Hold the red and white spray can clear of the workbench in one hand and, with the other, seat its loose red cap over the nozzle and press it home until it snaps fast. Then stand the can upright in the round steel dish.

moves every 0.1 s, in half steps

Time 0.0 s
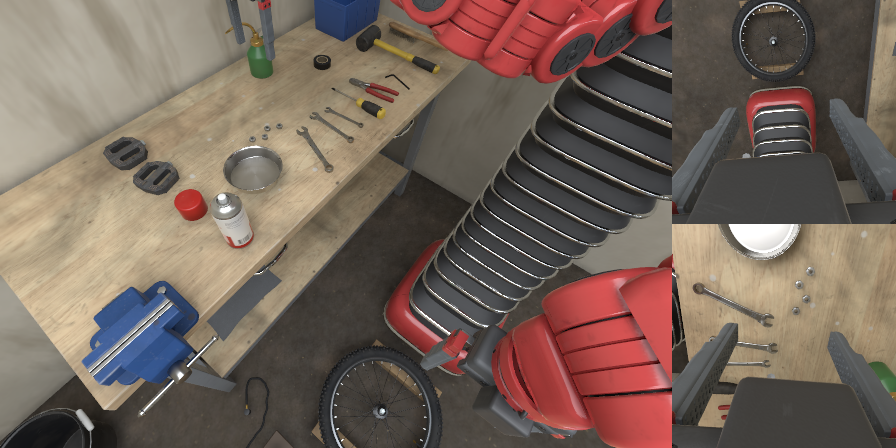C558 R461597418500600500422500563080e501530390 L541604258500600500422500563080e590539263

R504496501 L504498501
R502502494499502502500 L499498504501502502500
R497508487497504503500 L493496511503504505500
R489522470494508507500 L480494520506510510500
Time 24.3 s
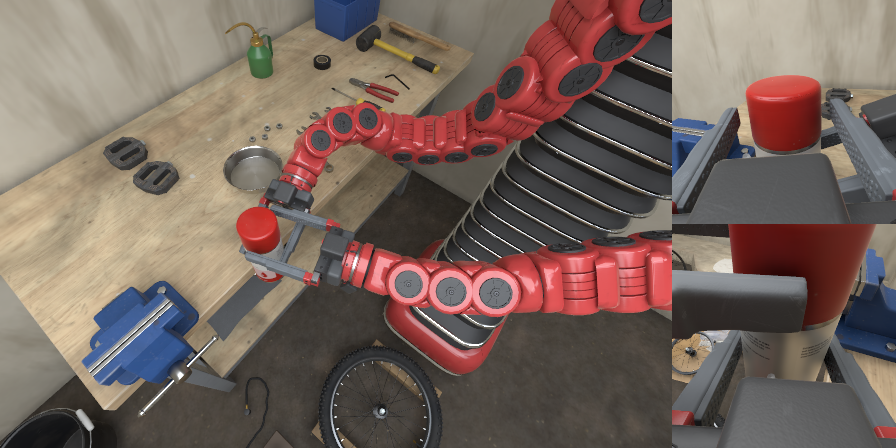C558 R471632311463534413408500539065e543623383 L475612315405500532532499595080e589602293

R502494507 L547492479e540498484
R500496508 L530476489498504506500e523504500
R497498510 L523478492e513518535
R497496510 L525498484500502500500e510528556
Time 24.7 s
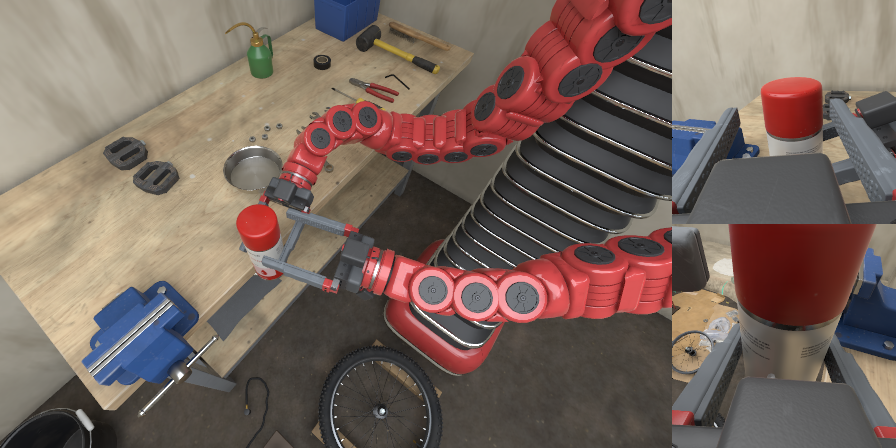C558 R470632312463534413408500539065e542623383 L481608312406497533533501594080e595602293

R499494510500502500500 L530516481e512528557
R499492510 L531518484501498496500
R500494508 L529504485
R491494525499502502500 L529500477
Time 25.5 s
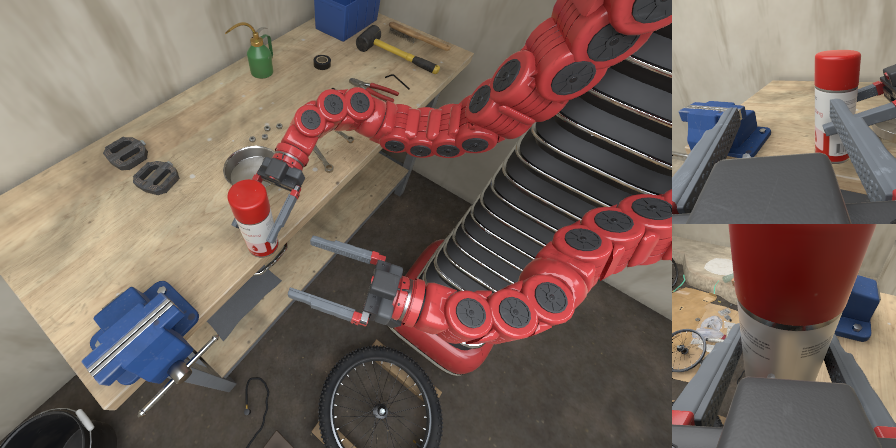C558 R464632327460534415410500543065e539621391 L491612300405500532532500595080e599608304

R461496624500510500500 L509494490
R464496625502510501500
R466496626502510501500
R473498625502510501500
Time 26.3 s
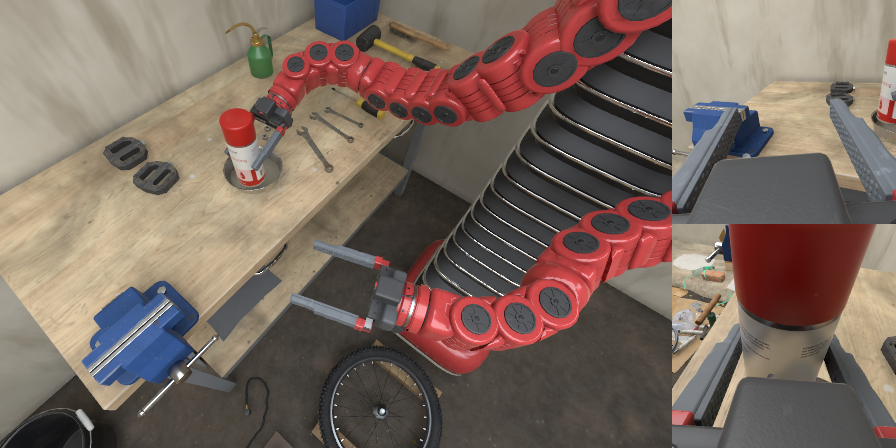C558 R452632371451533420415500552065e533611414 L492611298405499532532500595080e599609303

R494496569
R497494541502504501500
hold
hold
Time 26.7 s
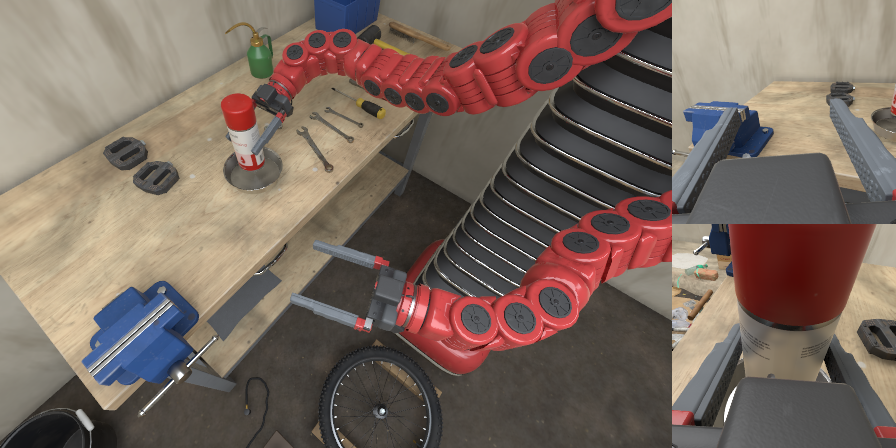C558 R450632383449534421416500555065e532607418 L492611298405499532532500595080e599609303

hold
R504496501
hold
R504500501
R504508501
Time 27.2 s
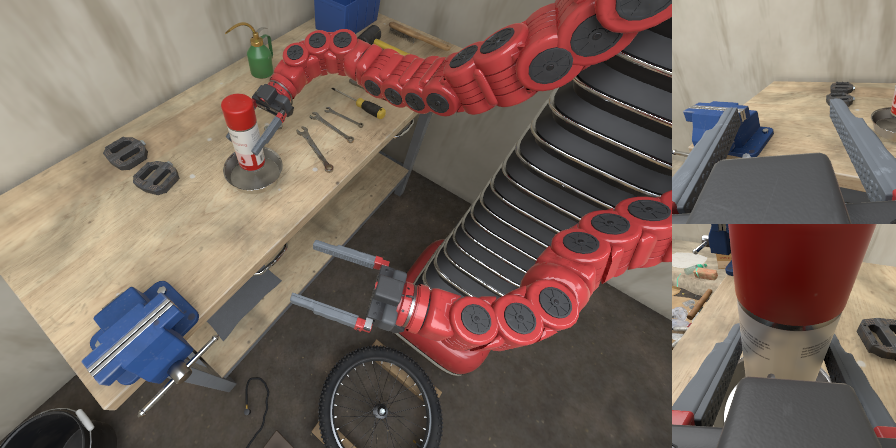C558 R451633383448534421416500555065e532607418 L492611298405499532532500595080e599609303

R504520501
R502534501
R502540501
R502540501
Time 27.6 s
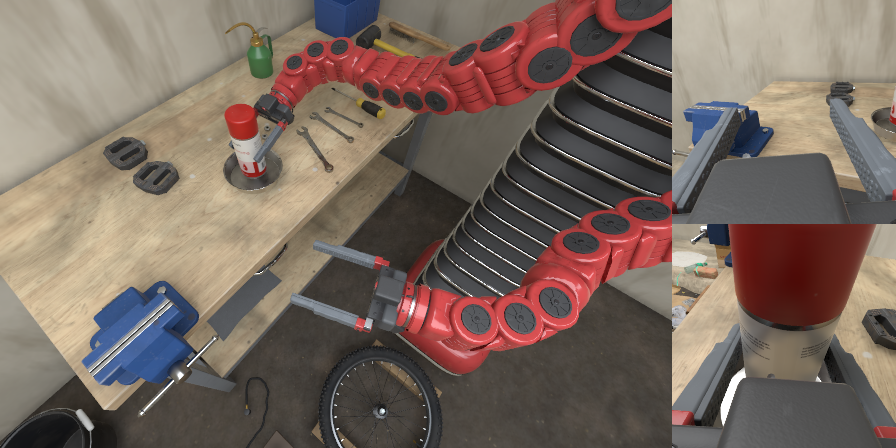C558 R451640383449533421416500555065e531609418 L492611298405499532532500595080e599609303

R504530501
R502518501
R504508501
hold
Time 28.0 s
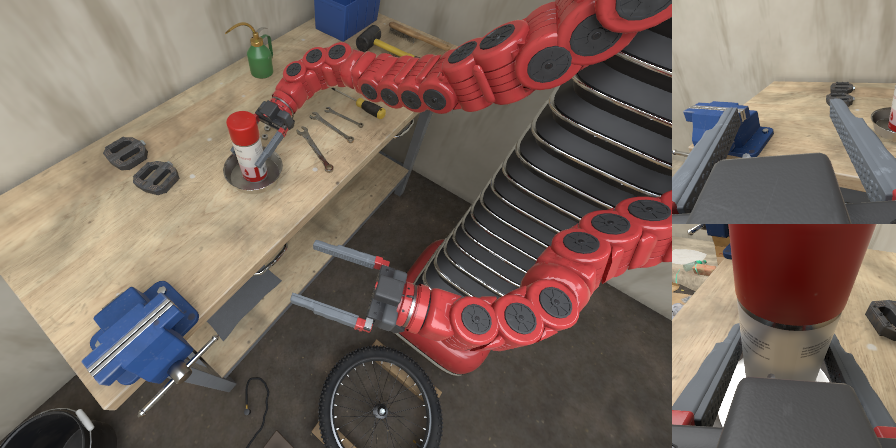C558 R450644383449533421416500555065e530609417 L492611298405499532532500595080e599609303

hold
hold
R504500501500500500515
hold
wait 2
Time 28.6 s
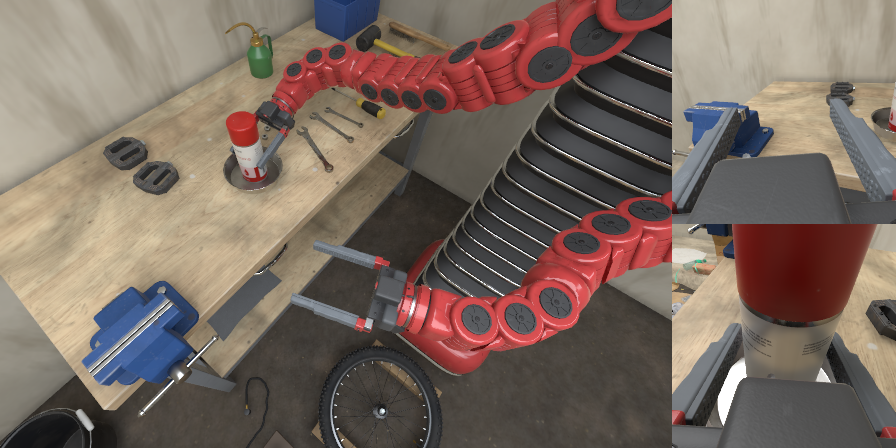C558 R451644383449534421416500555072e530609417 L492611298405499532532500595080e599609303

R502498501500500500500
hold
R505496503
R510496511
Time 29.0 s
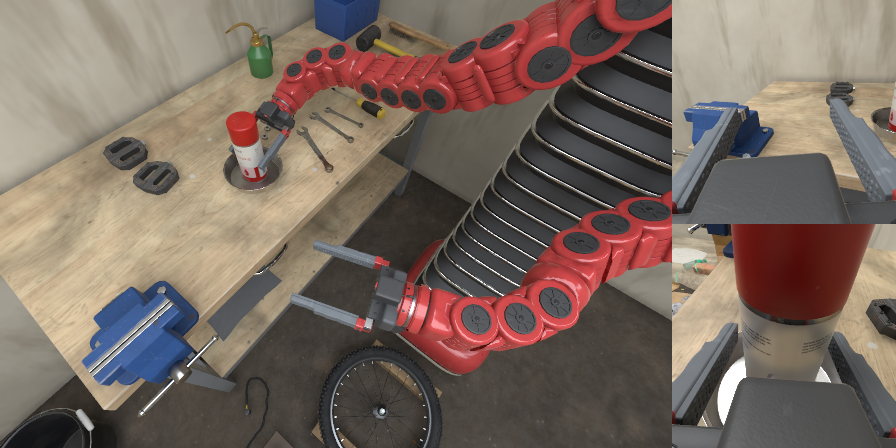C558 R451644383449534421416500555080e530609417 L492611298405499532532500595080e599609303

R519496524
R527494538
R537490554
R546486566
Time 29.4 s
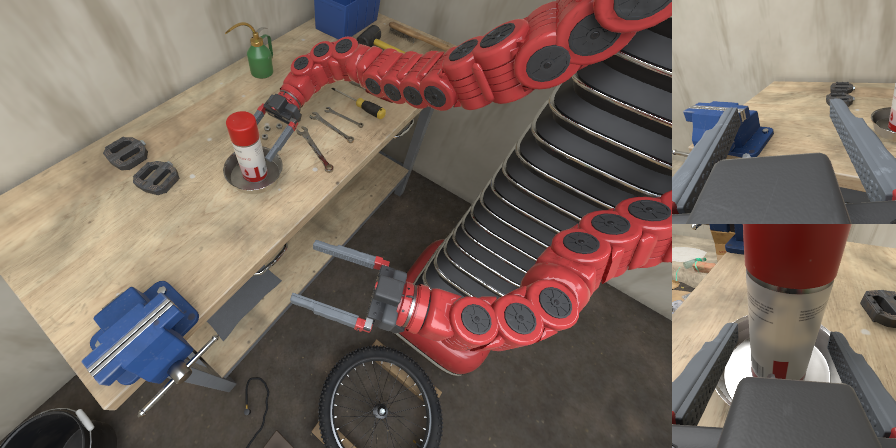C558 R456643391448534421416500555080e533609421 L492611298405499532532500595080e599609303

R549482571
R547480571
R539480556
R530484541 L502498501
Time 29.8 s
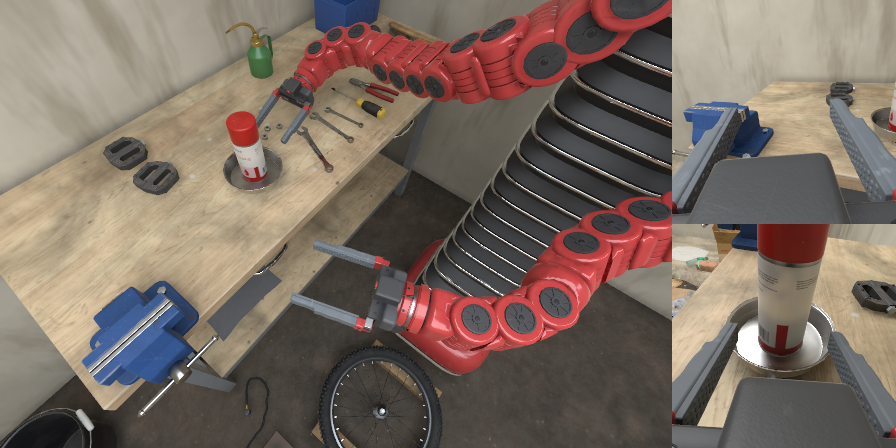C558 R463641402448534421416500555080e538606429 L492611298405499532532500595080e599609302

R518490526
R510492511
hold
hold
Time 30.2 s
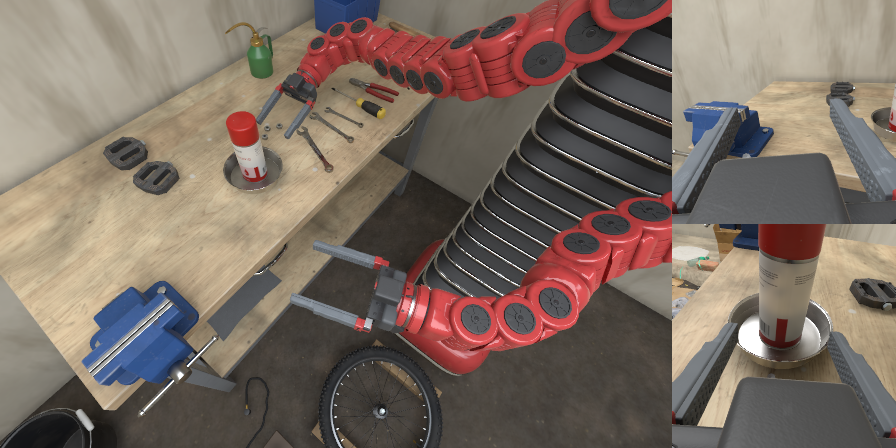C558 R465640405448534421416500555080e539604431 L492611298405499532532500595080e599609302

hold
hold
hold
hold
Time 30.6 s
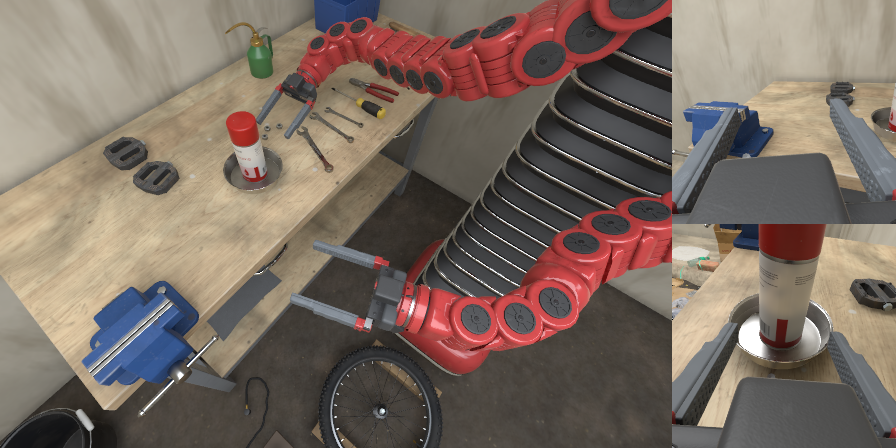C558 R465640405449534421416500555080e539604431 L492611298405499532532500595080e599609302

hold
hold
hold
hold
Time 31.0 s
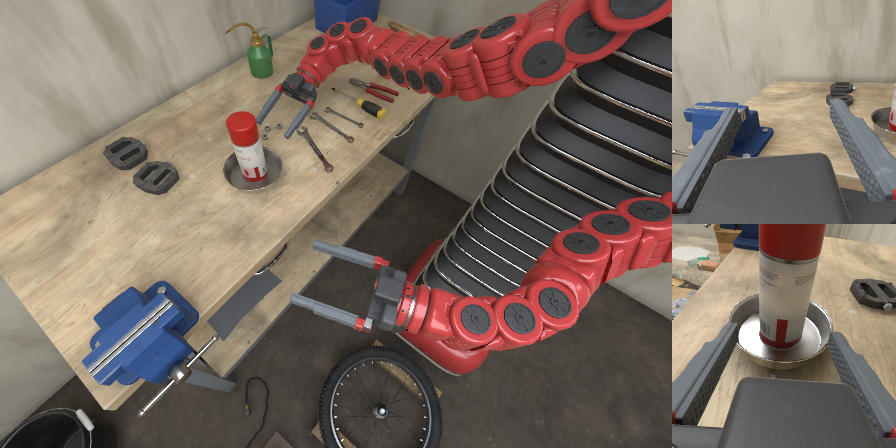C558 R465640405449534421416500555080e539604431 L492611298405499532532500595080e599609302

done
